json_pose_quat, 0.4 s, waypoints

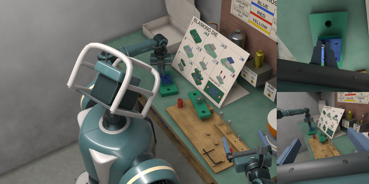R 414 -167 336, 32 95 -7, 94 -31 11, 110. L 454 569 69, -1 1 -100, 86 -51 -1, 8. Base. Camera -130 -765 1275, 23 70 -67, 92 -39 -9
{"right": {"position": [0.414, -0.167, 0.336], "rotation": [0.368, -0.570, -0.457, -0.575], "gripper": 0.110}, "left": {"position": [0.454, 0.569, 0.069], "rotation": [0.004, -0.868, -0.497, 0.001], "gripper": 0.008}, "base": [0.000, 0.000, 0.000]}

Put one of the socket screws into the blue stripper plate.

{"right": {"position": [0.414, -0.166, 0.336]}, "left": {"position": [0.455, 0.570, 0.067], "rotation": [0.004, -0.996, -0.090, 0.000], "gripper": 0.000}}
